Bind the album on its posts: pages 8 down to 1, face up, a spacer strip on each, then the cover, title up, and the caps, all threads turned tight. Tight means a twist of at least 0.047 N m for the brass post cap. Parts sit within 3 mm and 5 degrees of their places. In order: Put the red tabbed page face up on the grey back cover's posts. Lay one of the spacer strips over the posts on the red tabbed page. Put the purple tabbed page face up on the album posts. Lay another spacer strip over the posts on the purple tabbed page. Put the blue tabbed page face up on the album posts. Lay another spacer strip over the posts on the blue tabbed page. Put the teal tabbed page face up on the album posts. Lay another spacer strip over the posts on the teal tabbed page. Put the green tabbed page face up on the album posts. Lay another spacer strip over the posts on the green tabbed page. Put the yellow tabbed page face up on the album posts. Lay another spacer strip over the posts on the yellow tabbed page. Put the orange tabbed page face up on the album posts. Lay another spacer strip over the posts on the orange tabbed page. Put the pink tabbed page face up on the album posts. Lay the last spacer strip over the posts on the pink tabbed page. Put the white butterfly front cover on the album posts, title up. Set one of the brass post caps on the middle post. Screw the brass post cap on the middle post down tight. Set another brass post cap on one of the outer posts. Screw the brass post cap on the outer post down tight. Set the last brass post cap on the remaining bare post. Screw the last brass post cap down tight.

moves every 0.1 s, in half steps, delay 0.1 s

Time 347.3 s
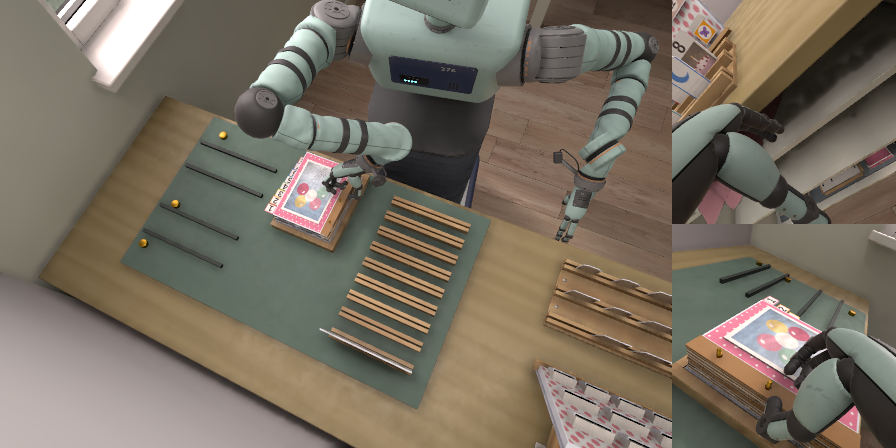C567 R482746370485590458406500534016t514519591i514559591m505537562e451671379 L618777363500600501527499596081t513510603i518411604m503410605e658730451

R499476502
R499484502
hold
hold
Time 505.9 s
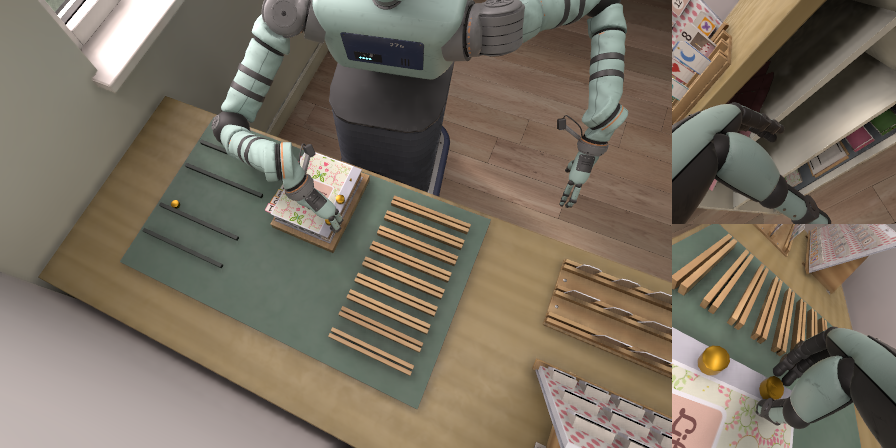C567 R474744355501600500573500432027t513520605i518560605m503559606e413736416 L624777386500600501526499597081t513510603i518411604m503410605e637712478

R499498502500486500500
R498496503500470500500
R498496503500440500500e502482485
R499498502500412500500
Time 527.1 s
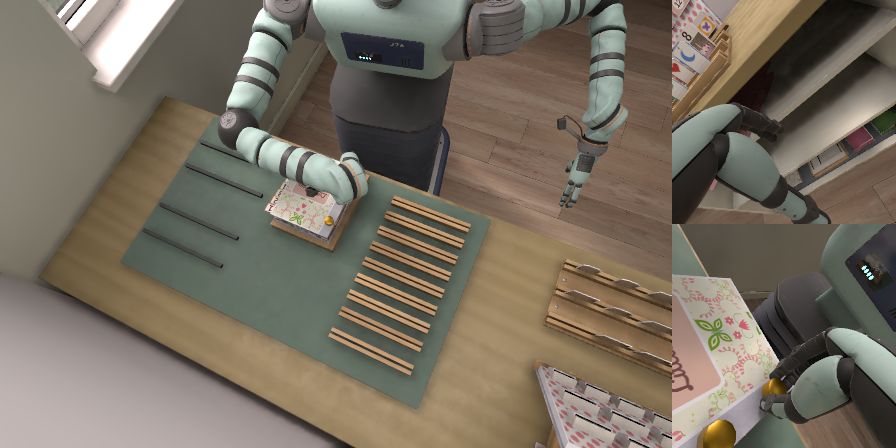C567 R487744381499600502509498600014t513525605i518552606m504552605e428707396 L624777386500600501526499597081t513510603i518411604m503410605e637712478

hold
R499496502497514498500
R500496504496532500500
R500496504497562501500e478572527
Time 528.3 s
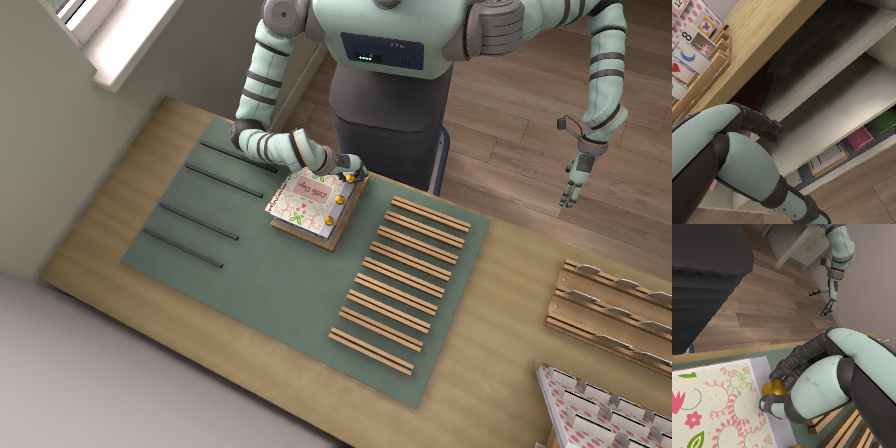C567 R488744382500600500600500505014t513525605i518552606m504552605e422743417 L624777386500600501526499597081t513510603i518411604m503410605e637712478

R501496503501546498500e481498512
R499496502501522498500t502514496m500496498
R499496502
hold
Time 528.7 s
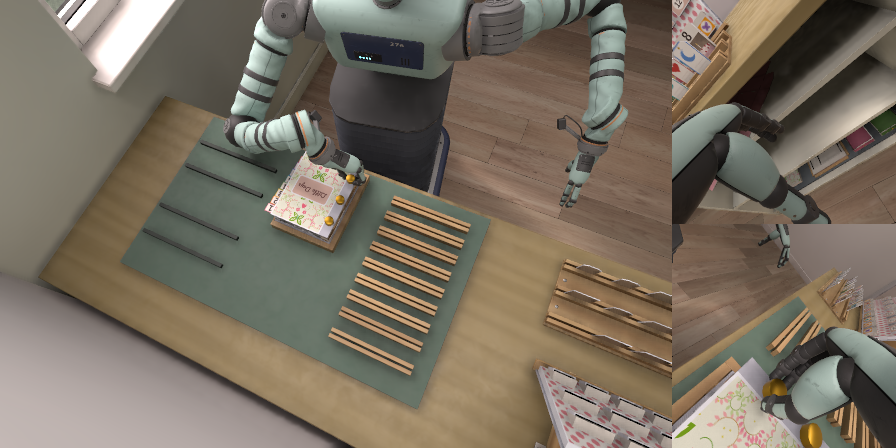C567 R488744382501600500594499466014t511525605i518552606m503553606e418744420 L624777386500600501526499597081t513510603i518411604m503410605e637712477

hold
Rt501507499i500495499m500498500
R499496502t500499500i500499500m500499500
Ri500501500m500501500
Rt500499500i500502500m500502500
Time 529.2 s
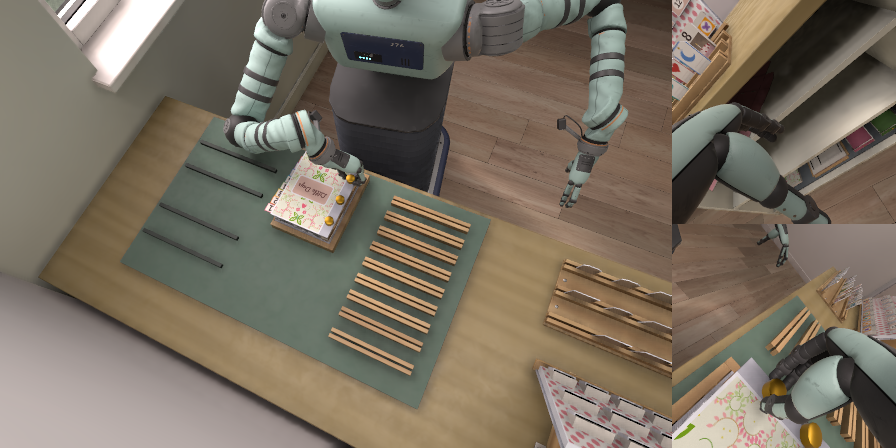C567 R488744382501600500594499466016t512524605i518552606m503553606e418744420 L624777386500600501526499597081t513510603i518411604m503410605e637712477

Rt500499500i500502500m500503500
Rt500498500i500503500m500503500
Rt501495499i500506499m500505499
Rt501496499
Rt501498500m500503500
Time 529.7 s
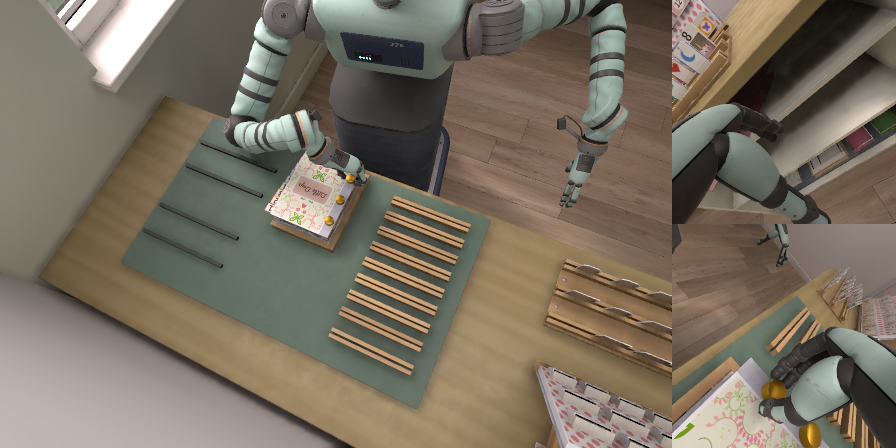C567 R488744382501600500594500466023t511521605i518556606m503557605e418744420 L624777386500600501526499597081t513510603i518411604m503410605e637712477

Ri500501500
R499498502500494500500
R499498502500480500500
R497498501499456502500
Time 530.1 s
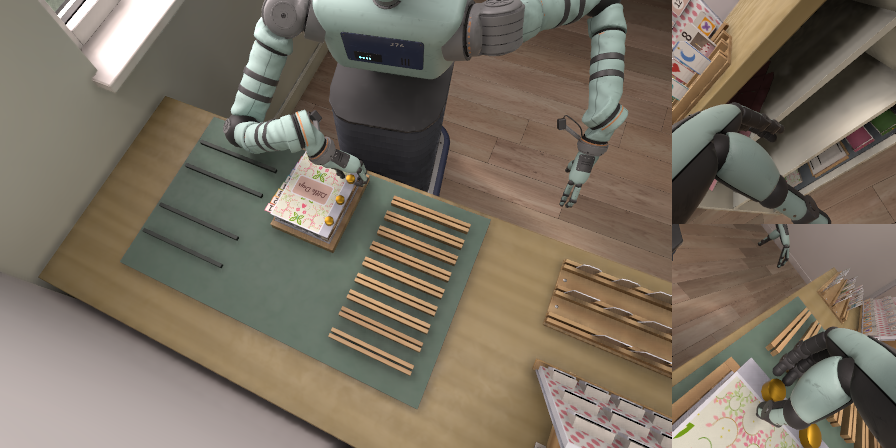C567 R488744382501600500595500468028t512519605i518560605m503559605e418744420 L624777386500600501526499597081t513510603i518411604m503410605e637712477

R496498502499424502500
R499498502500404500500
R499496502501400498500
R499496502500398500500
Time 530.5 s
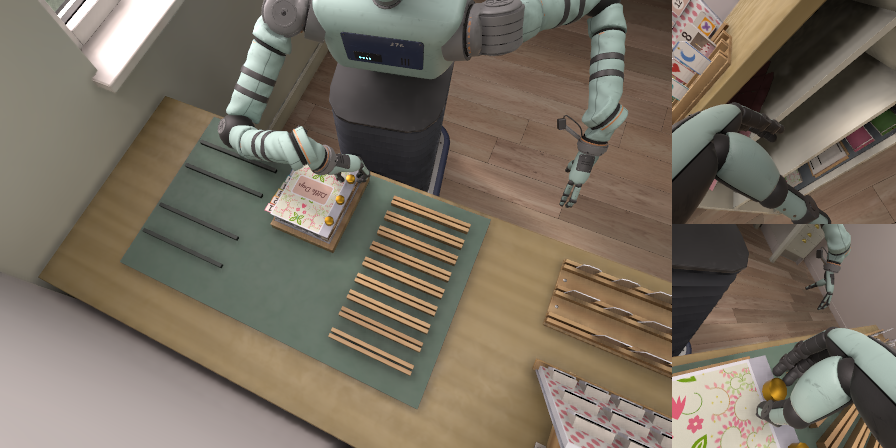C567 R488744382500600500598500519028t512519605i518560605m503560605e417736414 L624777386500600501526499597081t513510603i518411604m503410605e637712477

R499496502498398499500e524420444
R499496502498398499500
R499496502500398500500
R499496502500398500500
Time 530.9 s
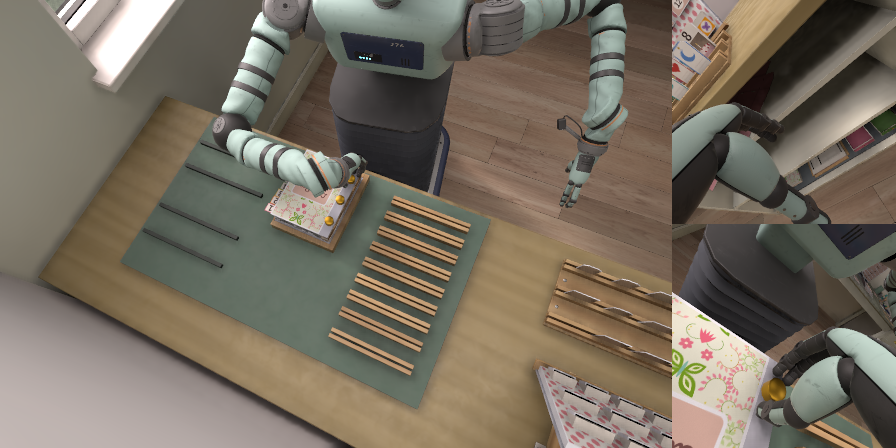C567 R487744381500600500557500582028t512519605i518560605m503560605e421718402 L624777386500600501526499597081t513510603i518411604m503410605e637712478

R499496502498398499500
R499496502498398499500
R499498502500398500500e562414477
R499498502500398500500
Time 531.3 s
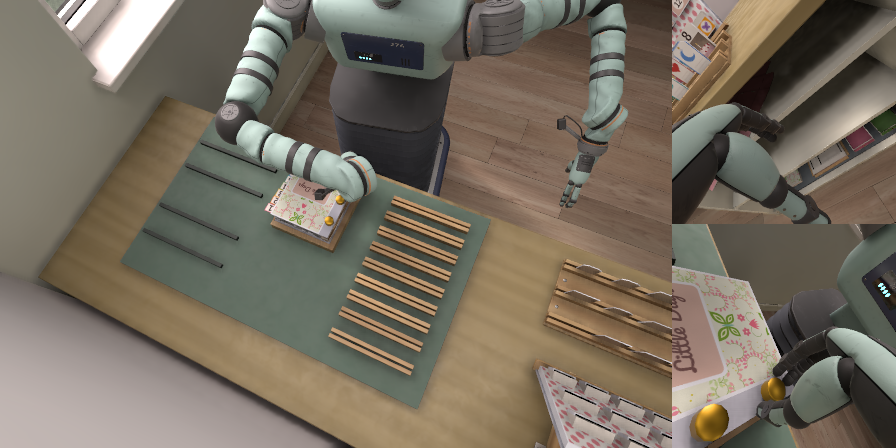C567 R487744381500600500483500598028t512519605i518560605m503560605e432696393 L624777386500600501526499597081t513510603i518411604m503410605e637712478

R499496502500398500500
R498496503500398500500
R500498504500398500500
R501496503501398498500e521452508
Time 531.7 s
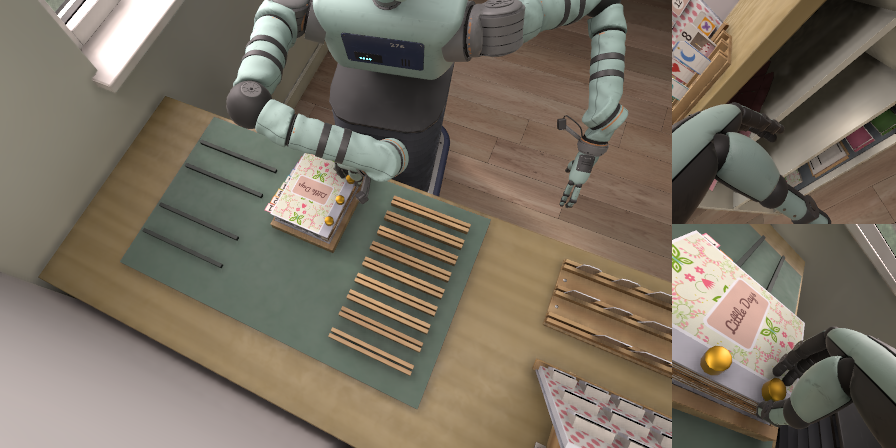C567 R487744381499600500418499558028t512519605i518560605m503560605e444679392 L624777386500600501526499597081t513510603i518411604m503410605e637712478

R499496502501400498500
R499498502498400499500
R499498502498400499500
R501496503500400500500
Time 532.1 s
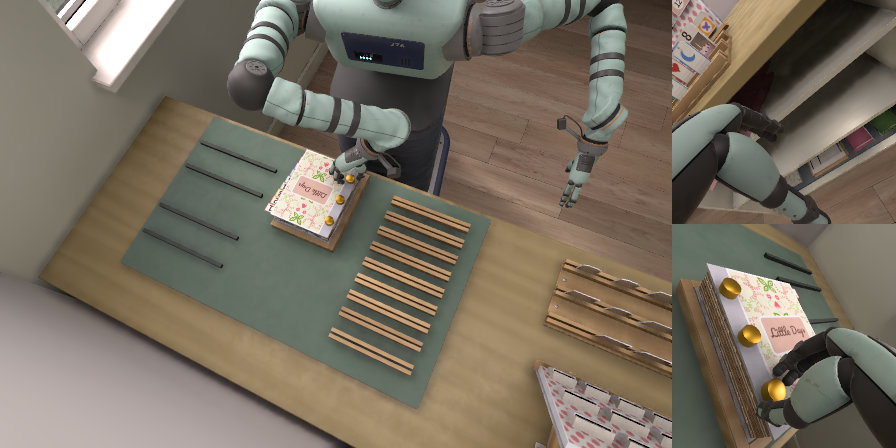C567 R487744381500600500401500484028t512519605i518560605m503560605e446668394 L624777386500600501526499597081t513510603i518411604m503410605e637712478

R500496504500400500500e462476516
R498496503500398500500
R499498502501398498500
R499498502501400498500
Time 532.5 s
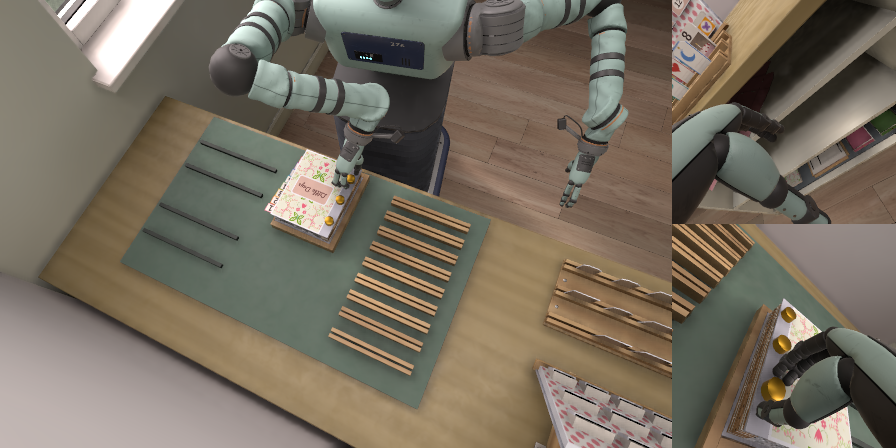C567 R488744381499600500442499419028t512519605i518560605m503560605e438662398 L624777386500600501526499597081t513510603i518411604m503410605e637712477

R498496503501400498500
R498496503498416499500
R499498502498442499500
R499498502501468498500
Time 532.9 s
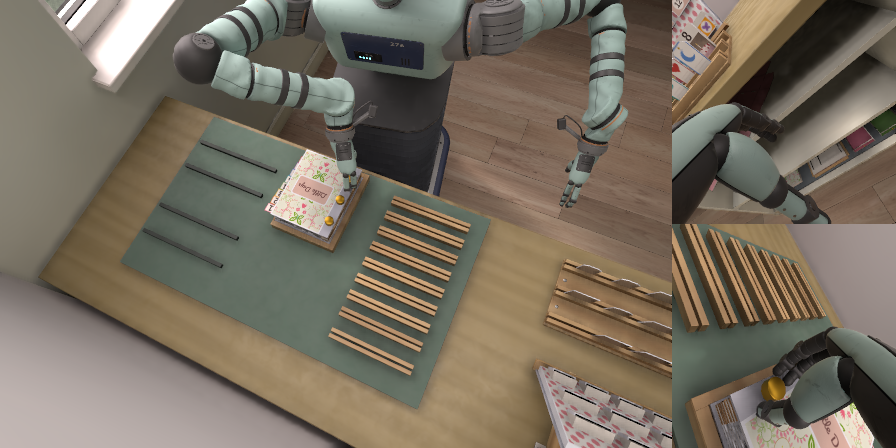C567 R488744382499600500511500401028t512519605i518560605m503560605e421662405 L624777386500600501526499597081t513510603i518411604m503410605e637712477

R499498502501488498500
hold
hold
Rt500505500i500497500m500497500
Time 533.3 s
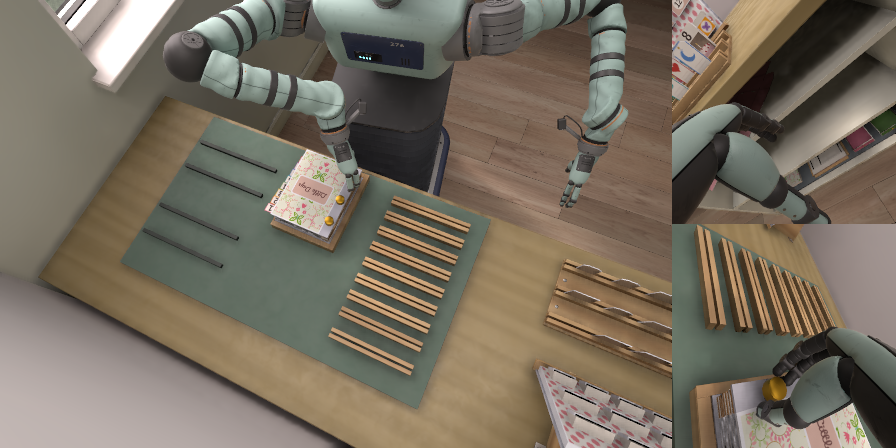C567 R488744381500600500526500403028t512519605i518560605m503560605e417663408 L624777386500600501526499597081t513510603i518411604m503410605e637712477

Rt500507500i500495500m500495500
R499496502t500507500i500495500m500495500
Rt500507500i500494500m500495500
Rt500502499i500494500m500495500
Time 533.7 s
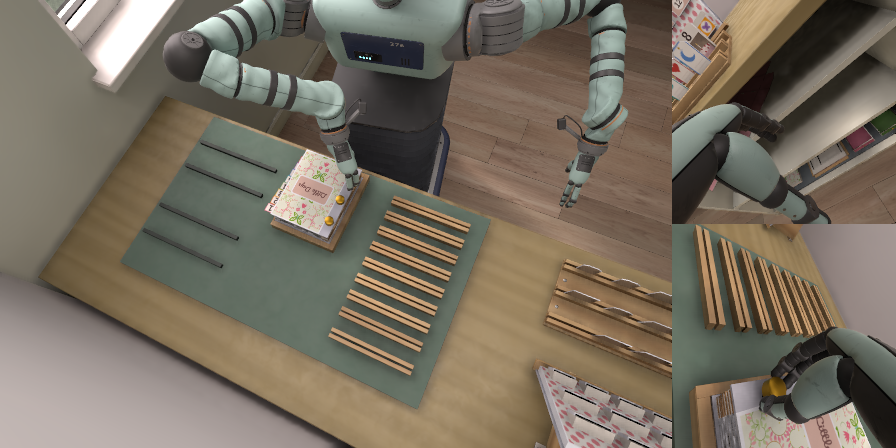C567 R488744381500600500525500403018t512524605i518555606m503555605e417663408 L624777386500600501526499597081t513510603i518411604m503410605e637712477

Ri500499500m500495500
Rt501506498i499497499m500499499
Rt501511498i499495498m501499499
Rt501515496i499492497m501498498
Rt501515496i500491497m500497498
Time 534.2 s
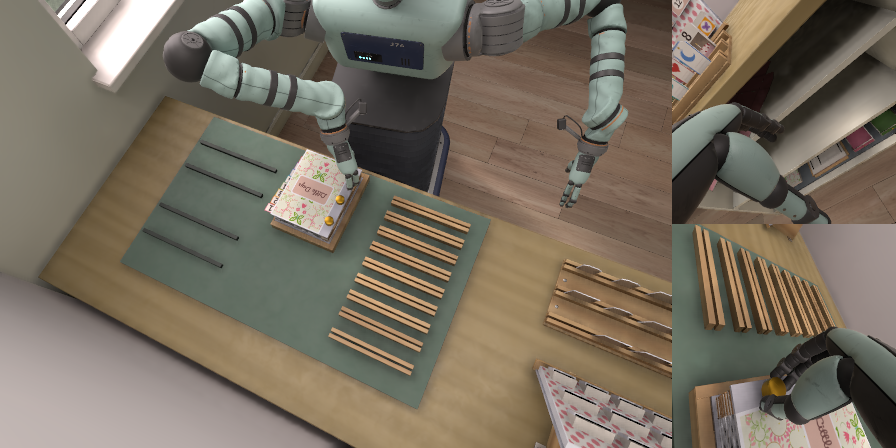C567 R488744381500600500525500403016t513525605i518554606m503553605e417663408 L624777386500600501526499597081t513510603i518411604m503410605e637712477

R499496502500502500500t501514496m500496498
R497496501500512500500t501510497i500494498m500497499
R497496501500530500500
R497496501500560500500
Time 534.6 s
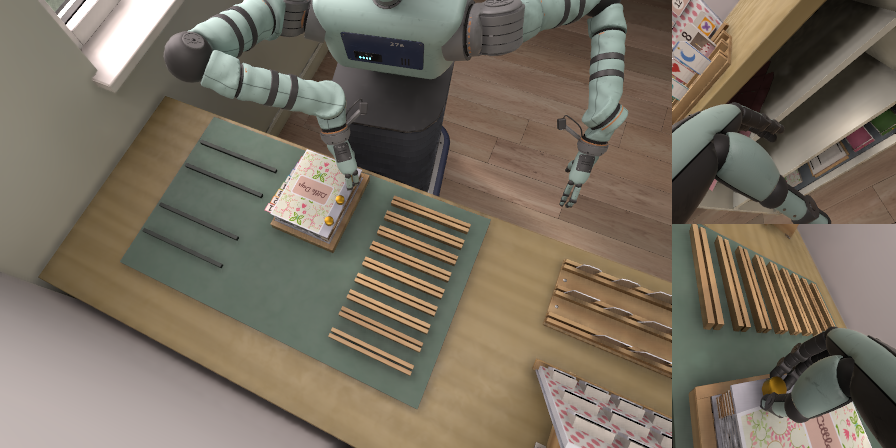C567 R488744381500600500521500402014t513526605i519553605m503553605e418662407 L624777386500600501526499597081t513510603i518411604m503410605e637712477

R497498501500588500500
R500498500499600502500
R497496501499602502500t500513496i499493498
R497496501499602502500t501514496i499493498
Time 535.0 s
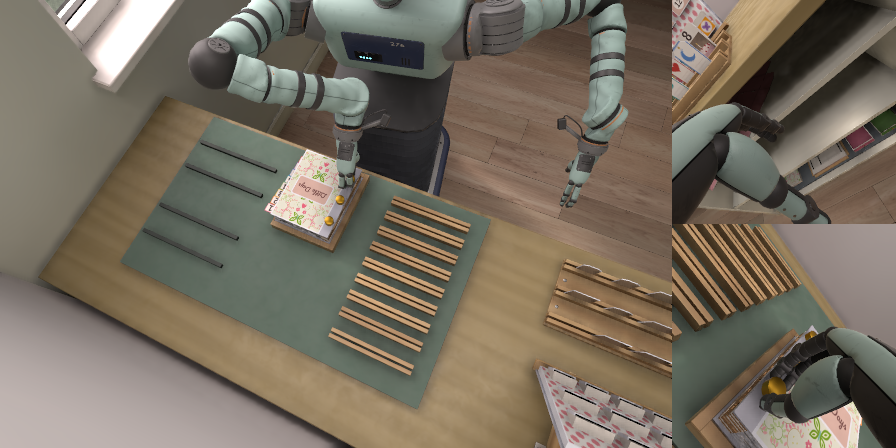C567 R488744381500600500463500407014t513525605i519553605m503552605e433662400 L624777386500600501526499597081t513510603i518411604m503410605e637712477

R497496501500602500500
R496498502500602500500i499493498e536532480
R496498502500602500500m500497499
R497496501500600500500
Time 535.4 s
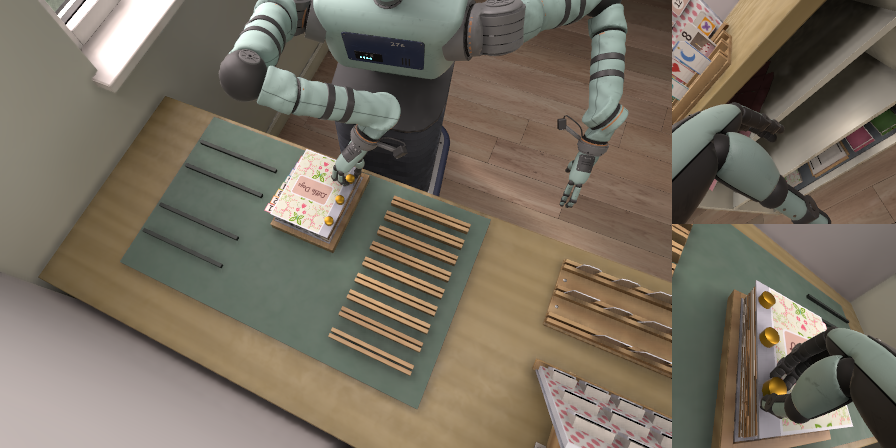C567 R488744381500600500408500460014t512526605i518553605m503552605e444666395 L624777386500600501526499597081t513510603i518411604m503410605e637712477

R497496501500600500500e504546486
R496498502500602500500
R496498502500600500500
R498498503500600500500
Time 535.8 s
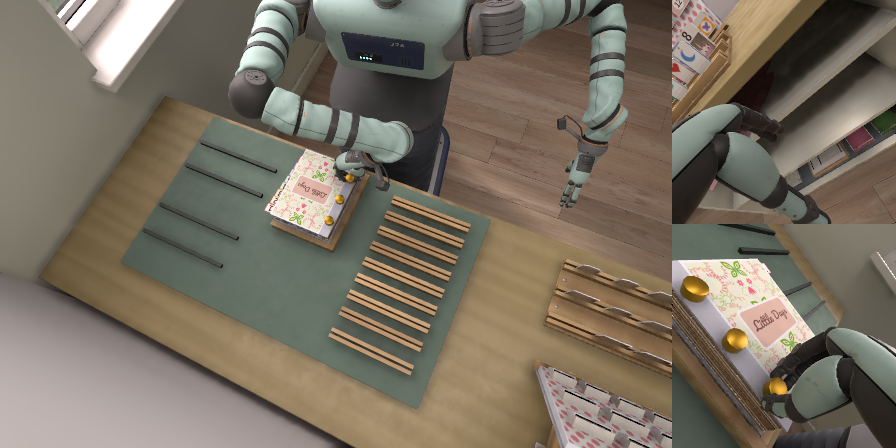C567 R487744381500600500407500536014t512526605i518553605m503552605e445676393 L624777386500600501526499597081t513510603i518411604m503410605e637712478

R498498503500600500500
R498496503500600500500e450582504
R498496503500602500500
R498496503500602500500
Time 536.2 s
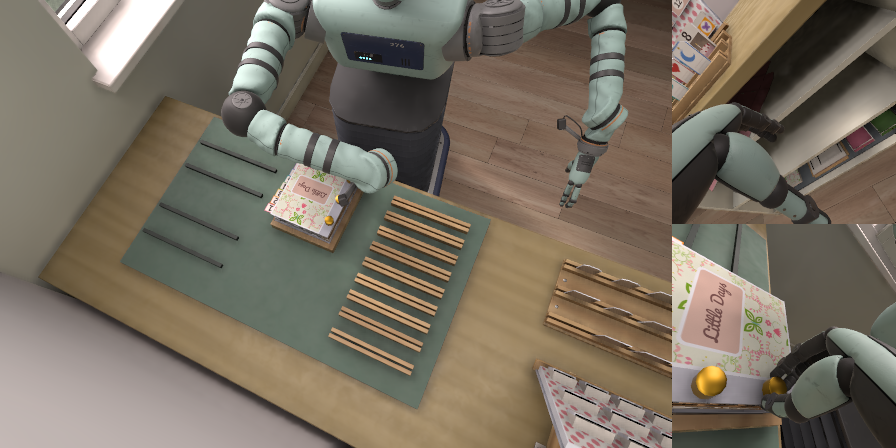C567 R487744381500600500459500591014t512526605i518553605m503552605e436691392 L624777386500600501526499597081t513510603i518411604m503410605e637712478

R498496503500602500500
R500496504499600502500
R501496503499600502500e461600544
R499496502500602500500
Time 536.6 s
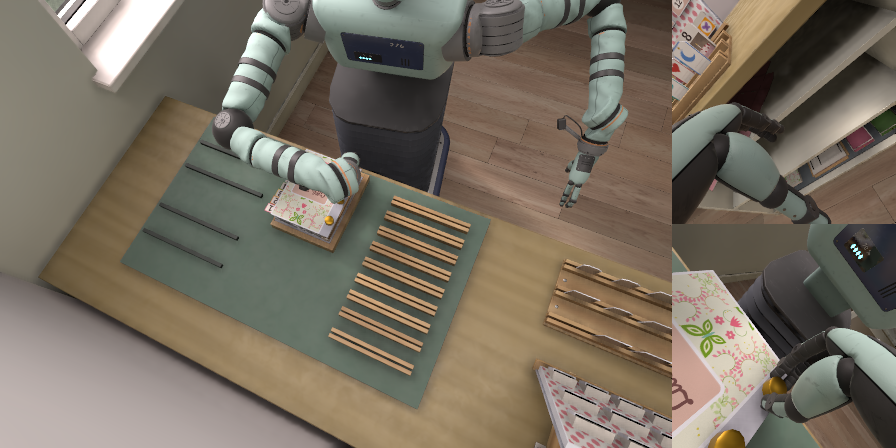C567 R487744381500600500534500594014t512526605i518553605m503552605e424711399 L624777386500600501526499597081t513510603i518411604m503410605e637712478

R499496502501604498500
R501496503500602500500
R500496504500602500500e492574554
R501496503500602500500
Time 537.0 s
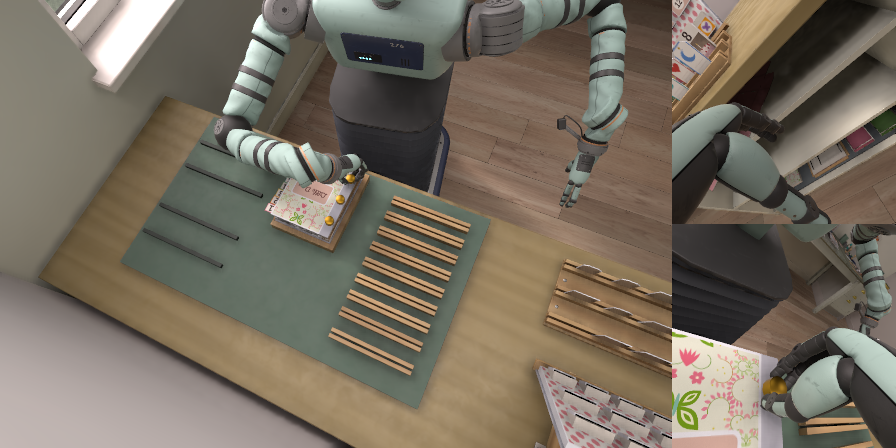C567 R487744381500600500590500543014t512527605i518554605m503553605e417731410 L624777386500600501526499597081t513510603i518411604m503410605e637712478

R501496503500596500500
R499496502501574498500
R500496500501548498500
R500496500500524500500
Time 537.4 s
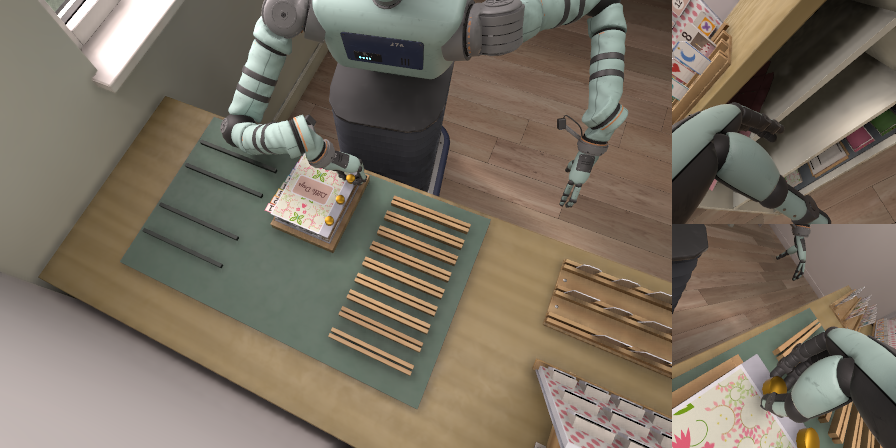C567 R487744381500600500597500475014t513527605i518554605m503553605e417742419 L624777386500600501526499597081t513510603i518411604m503410605e637712477

Rt501512497
Rt501513496i499491497
hold
R499496502t500510497i499493498m500498499
Rt500503500i500498500m500499500
Rt500499500i500501500m500501500
